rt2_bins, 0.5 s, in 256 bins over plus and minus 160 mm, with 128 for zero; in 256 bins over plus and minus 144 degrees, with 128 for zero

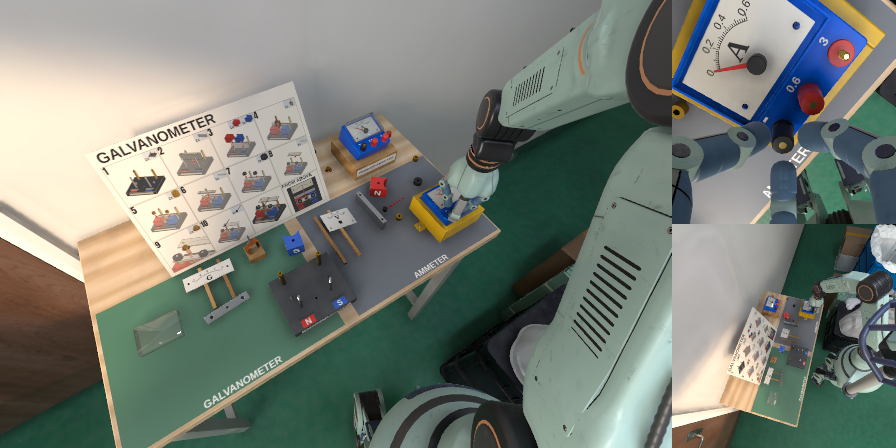R 424 -88 100, 0 0 -100, -86 -51 0, 22, tips 0 -19 147, 16 10 146, -17 9 147. Base. Camera 40 205 678, 53 -3 -85, -7 -100 0

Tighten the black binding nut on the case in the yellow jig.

0 128 128 130 128 128 181 216 128 128 128 128 128 128 128 128 128 128 128 128
